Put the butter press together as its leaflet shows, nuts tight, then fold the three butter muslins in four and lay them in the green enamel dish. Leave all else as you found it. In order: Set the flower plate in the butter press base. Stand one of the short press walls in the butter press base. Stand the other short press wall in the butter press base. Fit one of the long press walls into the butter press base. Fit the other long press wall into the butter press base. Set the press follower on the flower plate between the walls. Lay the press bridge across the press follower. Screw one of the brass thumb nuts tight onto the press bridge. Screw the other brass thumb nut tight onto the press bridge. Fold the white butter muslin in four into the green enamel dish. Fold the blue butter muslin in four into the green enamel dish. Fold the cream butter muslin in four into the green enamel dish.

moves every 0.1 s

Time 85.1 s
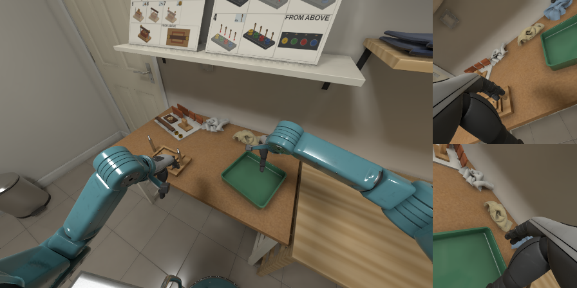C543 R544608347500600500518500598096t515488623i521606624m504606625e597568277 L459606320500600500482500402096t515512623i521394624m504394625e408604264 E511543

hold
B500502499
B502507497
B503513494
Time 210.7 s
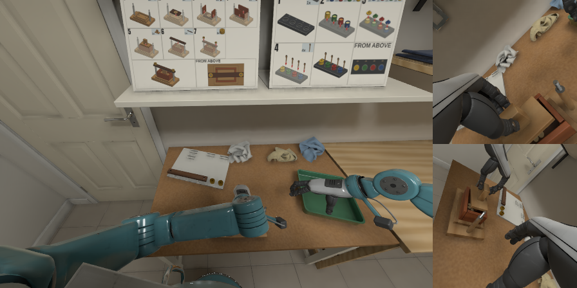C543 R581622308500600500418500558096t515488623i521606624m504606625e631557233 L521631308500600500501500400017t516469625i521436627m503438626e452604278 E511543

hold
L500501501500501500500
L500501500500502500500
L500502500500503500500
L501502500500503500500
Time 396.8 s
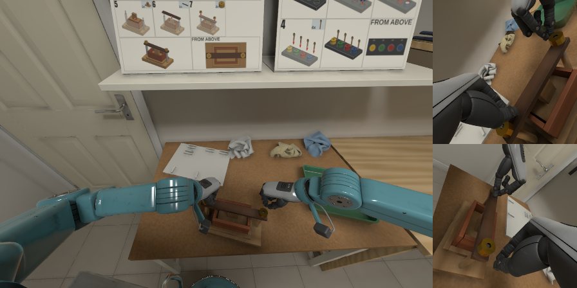C543 R543619304500600501418499558000t515540625i516552626m507544573e623559252 L494620308501600501444501417000t527451622i517453624m506456566e409590287 E511543

Rt500504498i501494498 Lm500500497
Rt500502499i500497499 Lm500499498
Rt500492500i499509501m500500501 L498506499
Rt500482500i499518501m500500503 Lm500499499
Rt500479500i499521501
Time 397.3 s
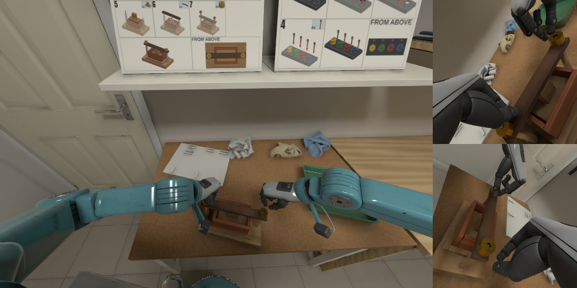C543 R543619304500600501418499558003t515533625i516558626m507544573e623559252 L494620308501600501444501417000t527451622i517453624m506455563e408590287 E511543

Ri499518499
hold
hold
hold
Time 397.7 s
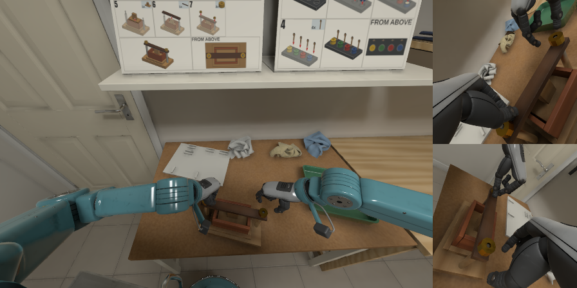C543 R543619304500600501418499558027t515518624i515576625m507544574e623559252 L494620308501600501444501417000t527451622i517453623m506455563e408590287 E511543

L499506500
hold
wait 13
R500500500500497500500
R500500500500494500500
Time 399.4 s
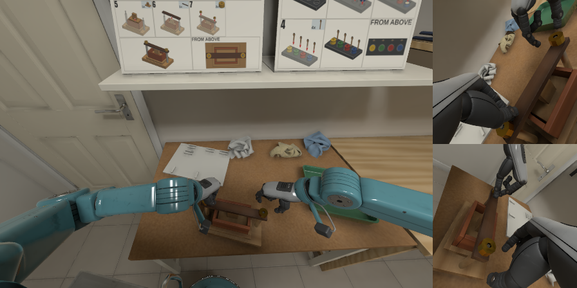C543 R543619303500600501417499555027t515518624i515576625m507544574e623559252 L494620308501600501444501417000t527451622i518454623m506455563e409590287 E511543

R500500501500492500500
R500500501500492500500
R500500501500492500500
R500500501500492500500
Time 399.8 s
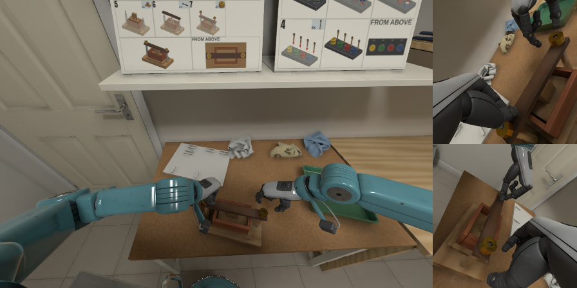C543 R543619304500600501411499545027t515518624i515576625m507544574e623558253 L494620308501600501444501417000t527451622i518454623m506455563e409590287 E511543

R500500501500492500500
R500500500500492500500
R499500500500492500500
R500501501500492500500
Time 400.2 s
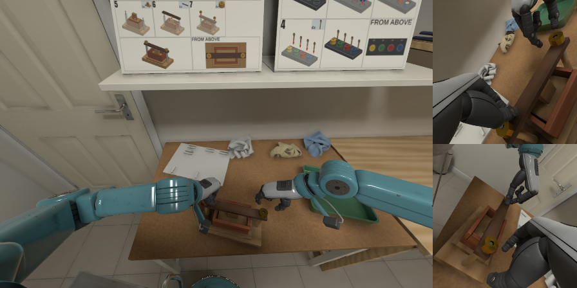C543 R543619304500600501406499534027t515518624i515576625m507544574e622558254 L494620308501600501444501417000t527451622i518454623m506455563e409590287 E511543

R500500501500493500500
R500500500500493500500
hold
hold
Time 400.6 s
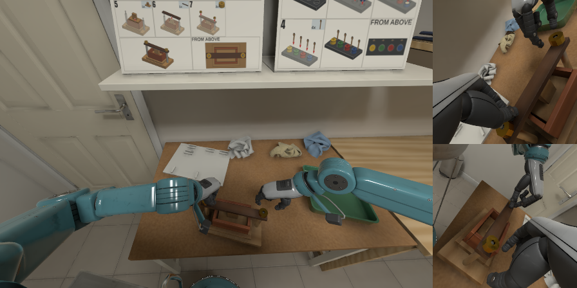C543 R543619303500600501404499526027t515518624i515576625m507544574e622558255 L494620308501600501444501417000t527451622i518454623m506455563e409590287 E511543

hold
Rt500506500i500495500
hold
Rt500506500
Rt500505500i500496500
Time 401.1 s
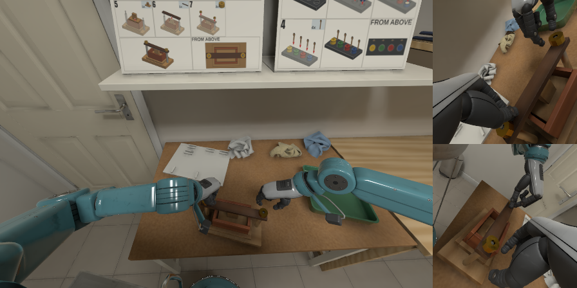C543 R543619303500600501404499526019t515524624i515572625m507544574e622558255 L494620308501600501444501417000t527451622i518454623m506455563e409590287 E511543

Rt500504500i500496500
Rt500504500i500496500
Rt500504500i500496500
Rt500504500i500496500
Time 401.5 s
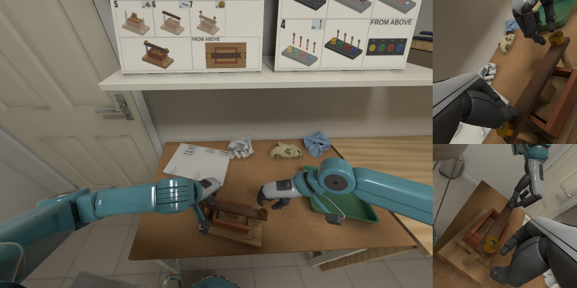C543 R543619303499600501404499527012t515528624i515567625m507544574e622558255 L494620308501600501444501417000t527451622i518454623m506455563e409590287 E511543

Rt500504500i500496500
Rt500504500i500496500
Rt500504500i500496500
Rt500504500i500495500
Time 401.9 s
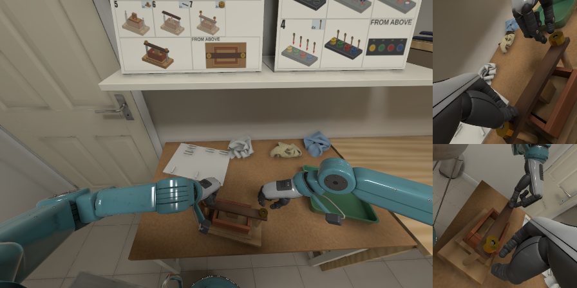C543 R543619303499600501404499527005t515533624i515562625m507544574e622558255 L494620308501600501444501417000t527451622i518454623m506455563e409590287 E511543

Rt500505500i501495500
Rt500505500i501495500
Rt500505500i501495500
Rt500505500i500495500
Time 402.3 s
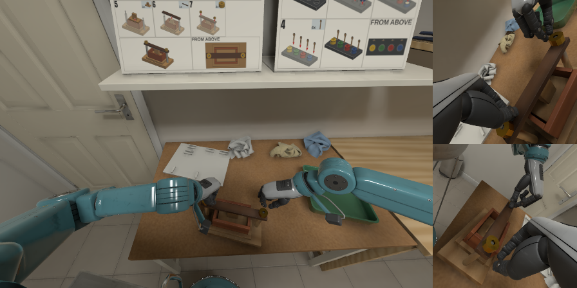C543 R543619303500600501404499527000t515539625i516556626m507544574e622558255 L494620308501600501444501417000t527451622i518454623m506455563e409590287 E511543

Rt500505500i500495500
Rt500503500
Rt500509497i501492497m500500499
Rt501519492i503482492m500500497
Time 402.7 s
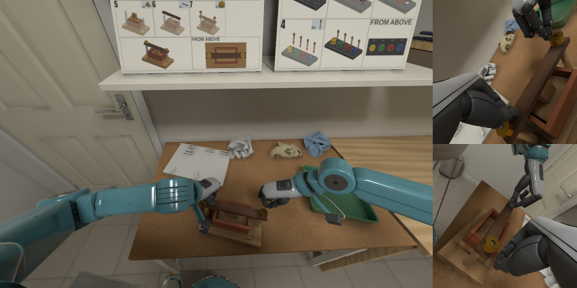C543 R543619303499600501404499527000t515542624i517553626m507544574e622558255 L494620308501600501444501417000t527451622i518454623m506455563e409590287 E511543

Rt503528487i505473486
Rt504529485i504471484m500500497
Rt504527486m500500497
Rt506526487m500500497
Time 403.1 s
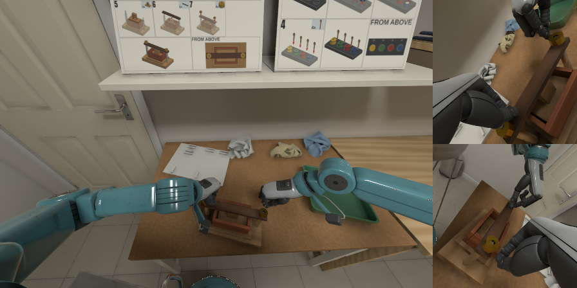C543 R543619303499600501404499527000t511546623i517551625m507544570e622558255 L494620308501600501444501417000t527451622i518454623m506455563e409590287 E511543

Ri505473485m500500497
Rt508526487m500500497
Rm500500497
Rm500500497
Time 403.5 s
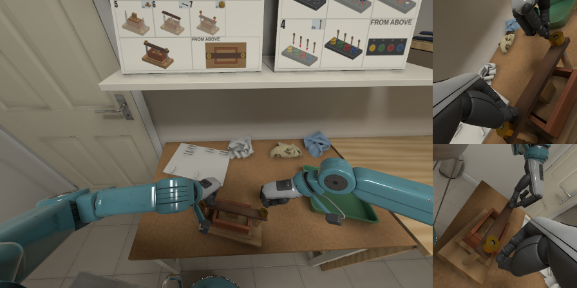C543 R543619303499600501404499527000t510546623i517550625m507544566e622558255 L494620308501600501444501417000t527451622i518454623m506455563e409590287 E511543

Rm500500497
Rm500501498
Rm500501498
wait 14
R500500501500502500500
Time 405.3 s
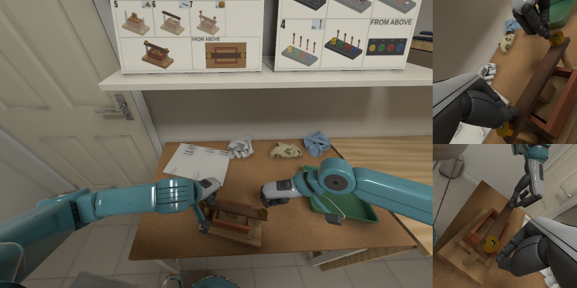C543 R543619303499600501404499527000t510546623i517550625m507545563e622558255 L494620308501600501444501417000t527451622i518454623m506455563e409590287 E511543

R500500501500504500500
R500500500500504500500
R500501500500504500500
R500501501500504500500
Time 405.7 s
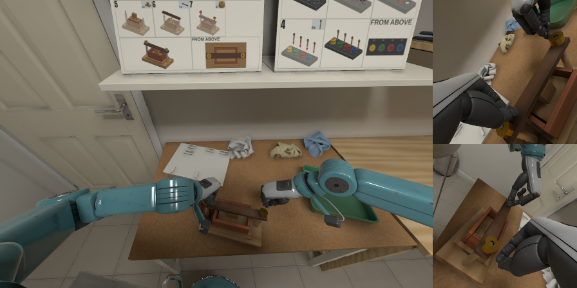C543 R543619303500600501405499532000t510546623i517550625m507545563e622558255 L494620308501600501444501417000t527451622i518454623m506455563e409590287 E511543

R500500501500504500500
R500500500500504500500
R500500500500504500500
R500500501500504500500
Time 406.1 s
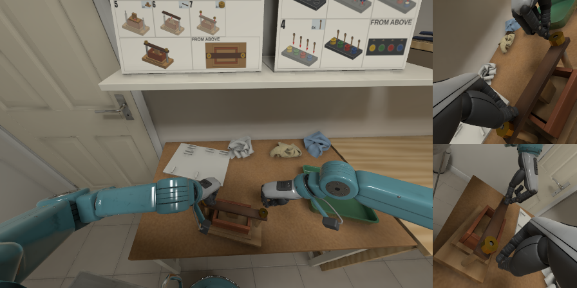C543 R543619303500600501407499537000t510546623i517550625m507545563e623558254 L494620308501600501444501417000t527451622i518454623m506455563e409590287 E511543

R500500501500504500500
R500500500500503500500
R500500500500503500500
R500501500499504500500
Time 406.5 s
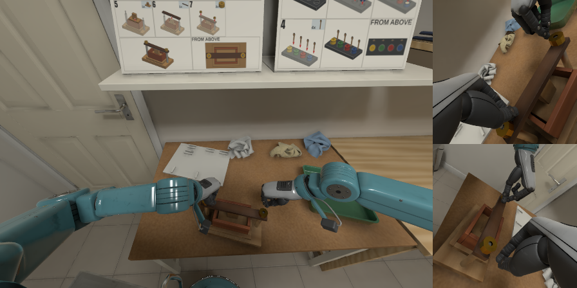C543 R543619304500600501409499542000t510546623i517550625m507545563e623558253 L494620308501600501444501417000t527451622i518454623m506455563e409590287 E511543

R500501500499504500500
R500500501500504500500
R500500501500504500500
R500500500500504500500
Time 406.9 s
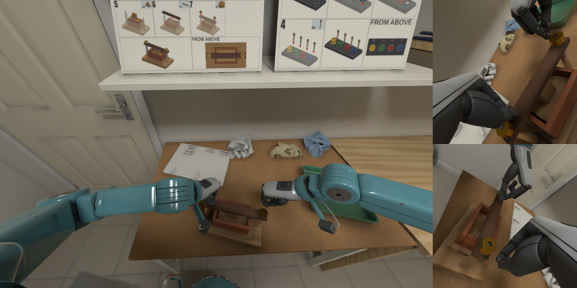C543 R543619304500600500412499548000t510546623i517550625m507545563e623559253 L494620308501600501444501417000t527451622i518454623m506455563e409590287 E511543

R500500500500504500500
R500500500500504500500
R500501501500504500500
R500501501500504500500
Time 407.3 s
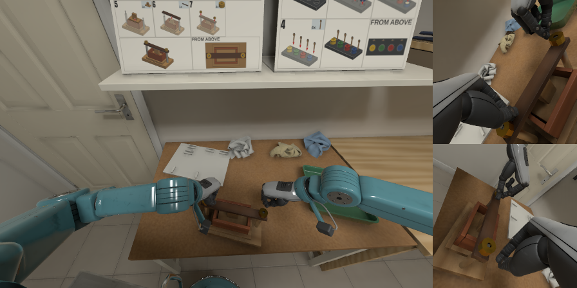C543 R543619304500600500415499553000t509546623i517550625m507545563e623559252 L494620308501600501444501417000t527451622i518454623m506455563e409590287 E511543

R500500500500504500500
R500500500500504500500
R500500500500504500500
R500500501500504500500
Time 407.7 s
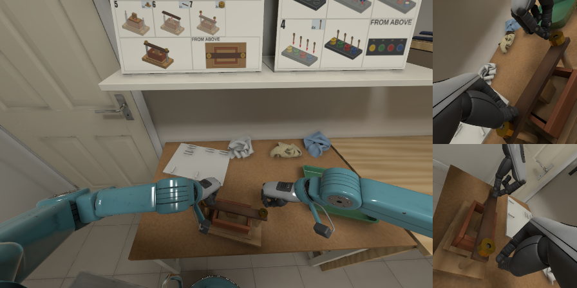C543 R543619303500600501418499558000t509546623i517550625m507545563e623560252 L494620308501600501444501417000t527451622i518454623m506455563e409590287 E511543

R500500501500504500500
hold
R500501500500501500500
hold
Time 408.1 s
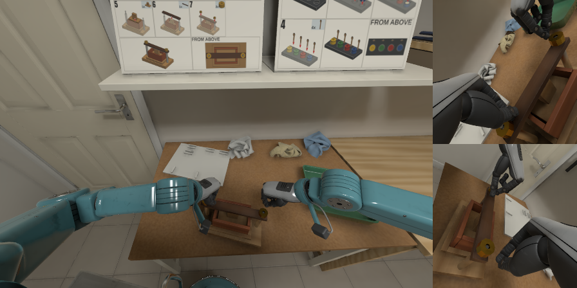C543 R543619304500600501421499561000t509546623i517550625m507545563e623560252 L494620308501600501444501417000t527451622i518454623m506455563e409590287 E511543

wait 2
Rt508521490i504478488m500500501
Rt507502498i501496497m500499505
Rt505481502i498520502m500499509
Rt504475502i498524501m500501508
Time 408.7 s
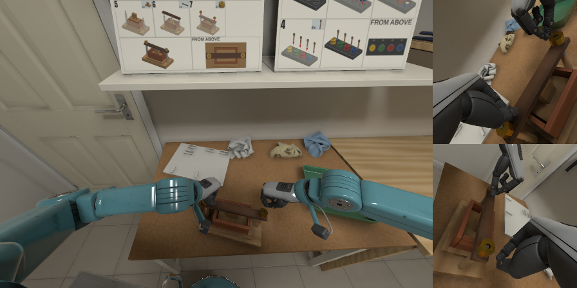C543 R543619304500600501421499561000t513542623i517554625m507544567e623561251 L494620308501600501444501417000t527451622i518454623m506455563e409590287 E511543

Rt502475502i498522501m500501504
Rt501486500m500500502
hold
Rm500499503
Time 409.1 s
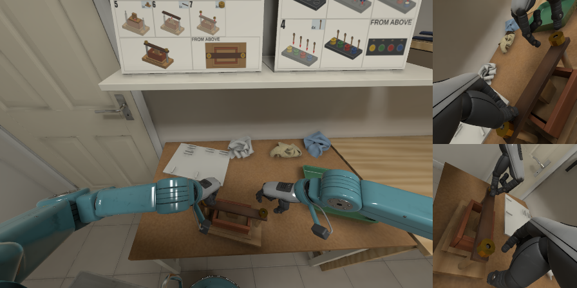C543 R543619304500600501421499561026t515519625i515576626m507544572e623561251 L494620308501600501444501417000t527451622i518454623m506455563e409590287 E511543

Rt500499500
hold
hold
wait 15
R500500501500493500500
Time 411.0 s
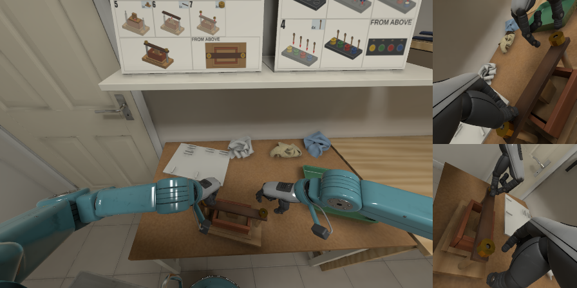C543 R543619303500600501420499560027t515517624i515576626m507544575e623561251 L494620308501600501444501417000t527451622i518454623m506455563e409590287 E511543

R500500501500486500500
R500500501500484500500
R500500500500483500500
R500500500500483500500
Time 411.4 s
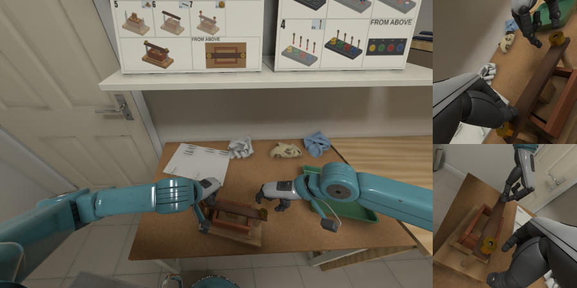C543 R543619304499600501408499539027t515517624i515576626m507544575e623559253 L494620308501600501444501417000t527451622i518454623m506455563e409590287 E511543

R500500501500483500500
R500500500500483500500
R500500500500484500500
R500500501500484500500
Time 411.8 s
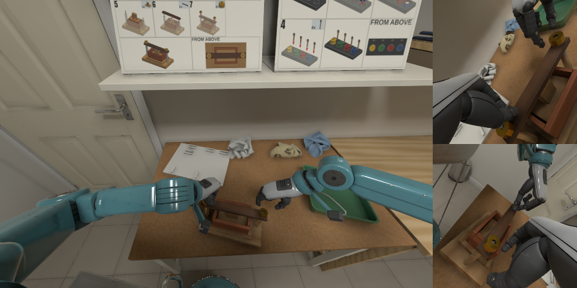C543 R543619303499600501401499516027t515517624i515576626m507544575e621558256 L494620308501600501444501417000t527451622i518454623m506455563e409590287 E511543

R500500501500483499500
R500500500500483499500
R499500500500484500500
R500501501500490500500
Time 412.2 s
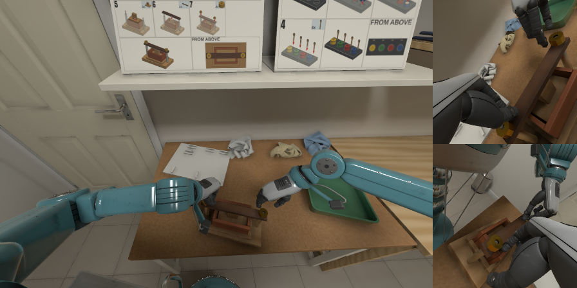C543 R543619303499600501400499492027t515517624i515576626m507544575e618559260 L494620308501600501444501417000t527451622i518454623m506455563e409590287 E511543

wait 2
R500500500
Rt500503500i500496500
Rt500506500i500494500
Ri500494500
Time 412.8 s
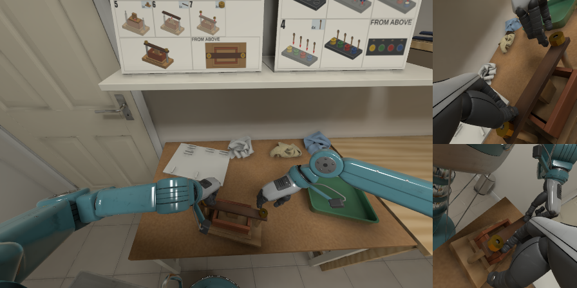C543 R543619303500600501400500491023t515520625i515573626m507544575e618560261 L494620308501600501444501417000t527451622i518454623m506455563e409590287 E511543

Rt500505500i500494500
Rt500504500i500494500
Rt500504500i500493500
Rt500505500i500493500
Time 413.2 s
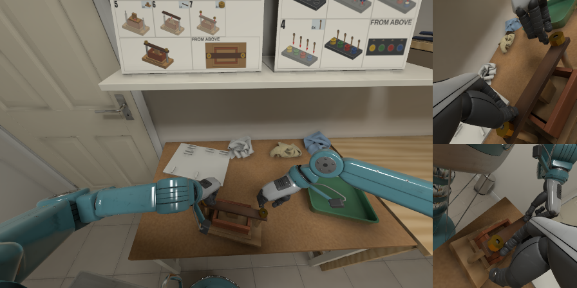C543 R543619303500600501400500491014t515525625i515565626m507544575e618560261 L494620308501600501444501417000t527451622i518454623m506455563e409590287 E511543

Rt500505500i501493500
Rt500505500i501493500
Rt500505500i501493500
Rt500505500i501493500
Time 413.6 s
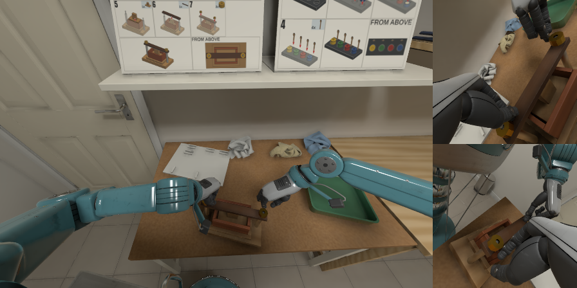C543 R543619303500600501400500491004t515531625i516557626m507544575e618560261 L494620308501600501444501417000t527451622i518454623m506455563e409590287 E511543

Rt500505500i501493499
Rt500505500
Rt500505500
Rt500506500
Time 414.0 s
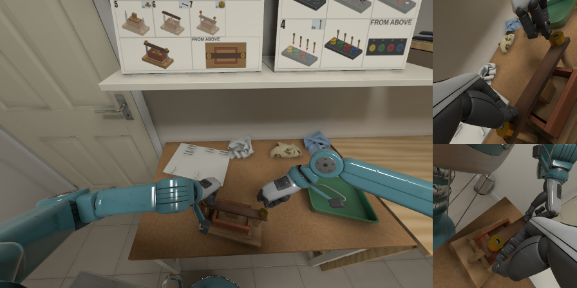C543 R543619303500600501400500491000t515537625i517551625m507544575e618560261 L494620308501600501444501417000t527451622i518454623m506455563e409590287 E511543

Rt500506500
Rt500505499i500497499m500500499
Rt501513495i502487495m500500497
Rt502523489i504477489
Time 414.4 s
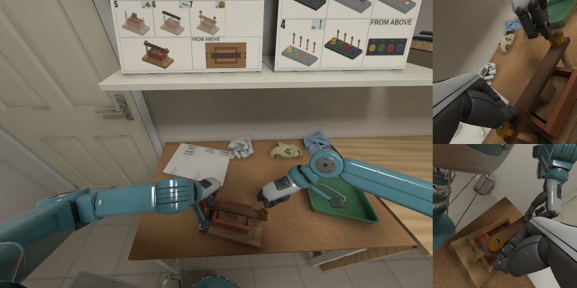C543 R543619303500600501400500491000t515540625i517551625m507544573e618560261 L494620308501600501444501417000t527451622i518454623m506455563e409590287 E511543

Rt504529485i506471484m500500497
Ri506471484m500500497
Rm500500497
Rt505527487m500500497
Rm500500497
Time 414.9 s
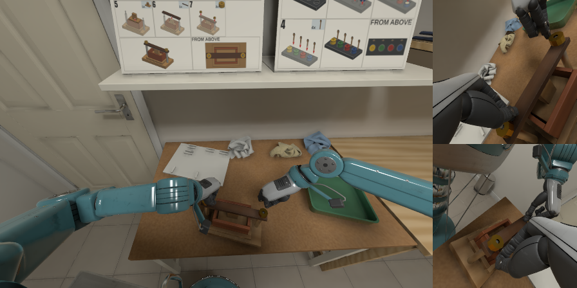C543 R543619303500600501400500491000t513542624i517550625m507544569e618560261 L494620308501600501444501417000t527451622i518454623m506455563e409590287 E511543

Rm500500497
Rm500500497
Rm500500497
Rm500500497
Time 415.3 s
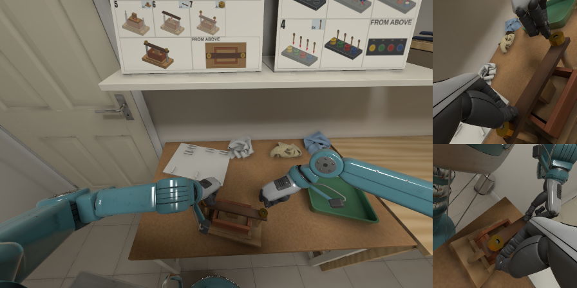C543 R543619303500600501400500491000t513542624i517549625m507544565e618560261 L494620308501600501444501417000t527451622i518454623m506455563e409590287 E511543

Rm500501498
hold
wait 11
R500500501500501500500
R500500501500503500500
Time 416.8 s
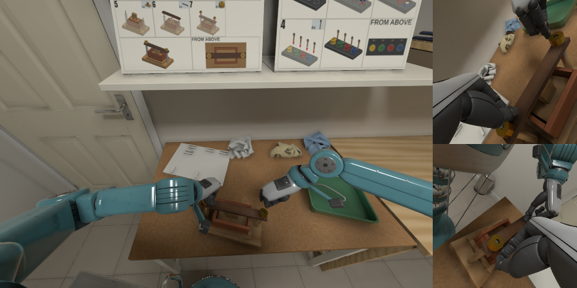C543 R543619303500600501400500492000t513542624i517549625m507545563e618560261 L494620308501600501444501417000t527451622i518454623m506455563e409590287 E511543

R500500500500504500500
R500501500500504500500
R500501500500504500500
R500500500500504500500
